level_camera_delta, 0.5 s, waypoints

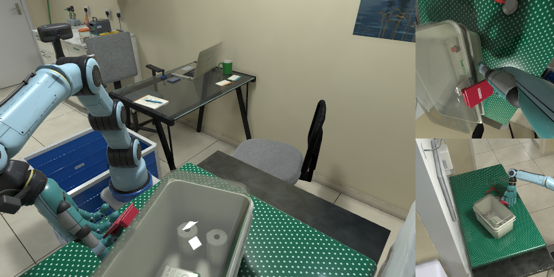R -180 430 411, 89 18 41, -12 98 -19, 0, tips 77 113 95, 27 95 124, 6 100 132, -16 93 126, -38 81 108. Camera 1553, -1 54 84, 100 2 0

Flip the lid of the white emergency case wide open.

R490455506501522498500t501500500i501501501m500500500r500501501l500500500
